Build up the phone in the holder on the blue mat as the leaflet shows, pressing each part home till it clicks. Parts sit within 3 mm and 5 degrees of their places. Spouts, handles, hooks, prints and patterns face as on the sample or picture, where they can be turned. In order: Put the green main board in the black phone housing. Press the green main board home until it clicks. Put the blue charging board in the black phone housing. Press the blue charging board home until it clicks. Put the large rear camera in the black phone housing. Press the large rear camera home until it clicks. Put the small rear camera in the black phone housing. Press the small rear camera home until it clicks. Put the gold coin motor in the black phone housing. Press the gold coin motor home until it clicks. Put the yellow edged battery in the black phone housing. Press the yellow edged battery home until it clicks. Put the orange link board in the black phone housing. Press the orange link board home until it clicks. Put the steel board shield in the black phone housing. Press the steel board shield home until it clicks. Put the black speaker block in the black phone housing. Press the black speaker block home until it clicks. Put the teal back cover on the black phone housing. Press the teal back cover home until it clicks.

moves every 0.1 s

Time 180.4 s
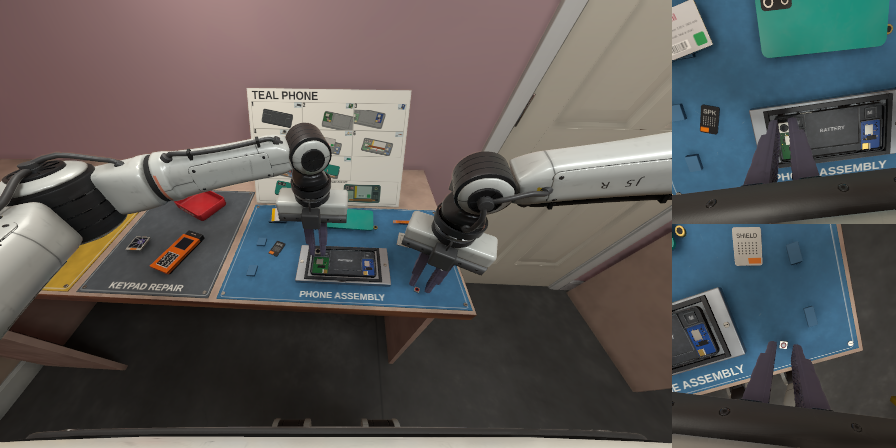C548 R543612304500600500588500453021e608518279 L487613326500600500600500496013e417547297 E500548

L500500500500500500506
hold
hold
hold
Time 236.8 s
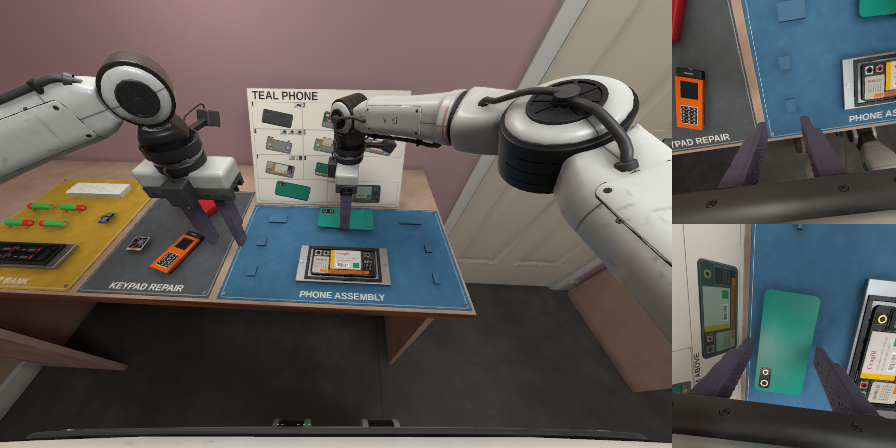C548 R504613356500600500491500400083e551528300 L444590315500600500600500495045e382538276 E500548

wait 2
R499500499
hold
R500499500
hold
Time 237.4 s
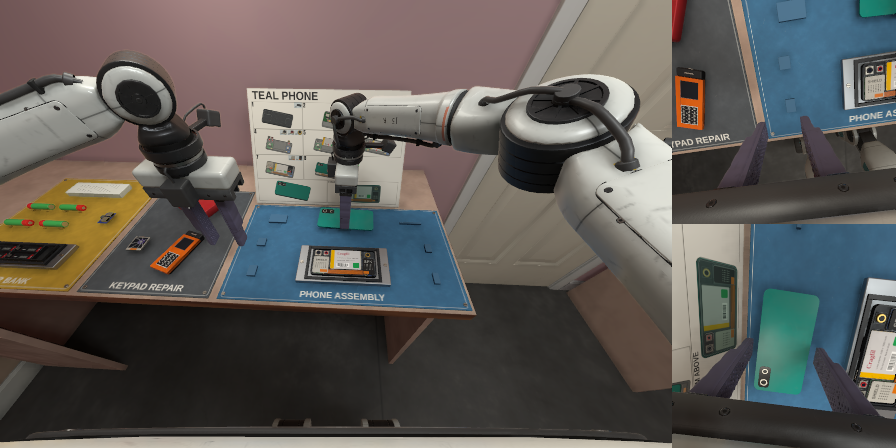C548 R504612356500600500491500400083e551528300 L444590315500600500600500495045e382538276 E500548

R500501500
R501507500
R501512500
R501511500
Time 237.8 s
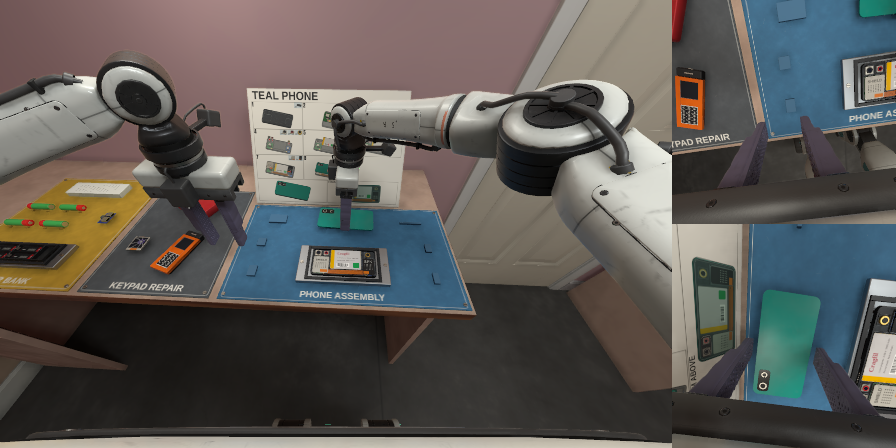C548 R504615356500600500491500400083e551529300 L444590315500600500600500495045e382538276 E500548

R500507500
hold
R500501500
R500501500500500500486
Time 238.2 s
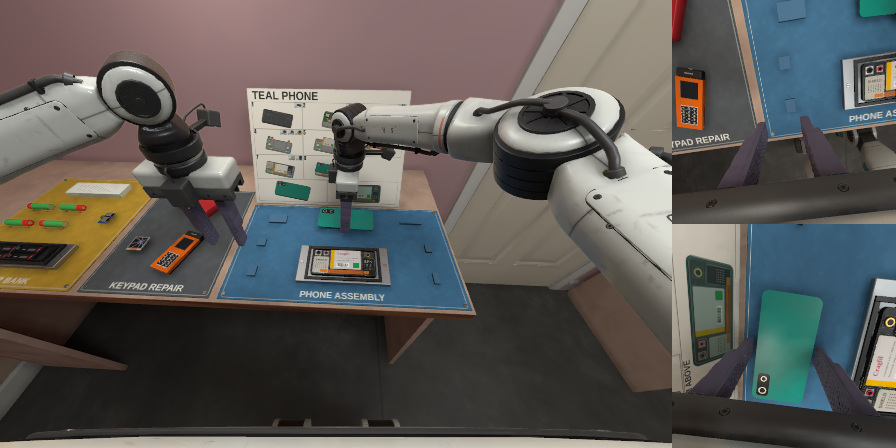C548 R504617356500600500491500400083e551530300 L444590315500600500600500495045e382538276 E500548

hold
hold
hold
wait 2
R500499500500500500494
